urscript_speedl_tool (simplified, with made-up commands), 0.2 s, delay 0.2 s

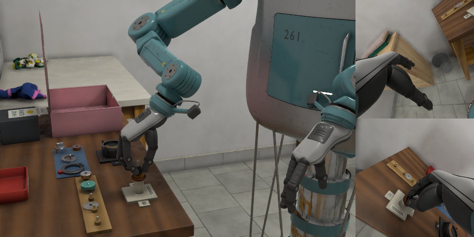R -87 435 913, 0 100 0, -95 0 -30, 8, tips 15 34 124, 24 56 125, 7 59 126. L 241 406 742, 0 100 0, 75 0 66, 96, tips 15 12 123, 21 -106 124, 4 -106 125. Camera 1306, 0 33 94, 100 0 0

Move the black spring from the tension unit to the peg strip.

right: speedl(in_tool([0.000, 0.005, -0.080, 0.00, 0.00, 0.00]), a=5)
right: rq_move(255)
right: set_thumb([-0.002, 0.011, -0.006])
right: set_index([0.000, 0.000, 0.000])
right: set_middle([0.000, 0.000, 0.000])
left: speedl(in_tool([0.000, 0.000, 0.000, 0.00, 0.00, 0.00]), a=5)
left: rq_move(0)
left: set_thumb([0.000, 0.000, 0.000])
left: set_index([0.000, 0.000, 0.000])
left: set_middle([0.000, 0.000, 0.000])
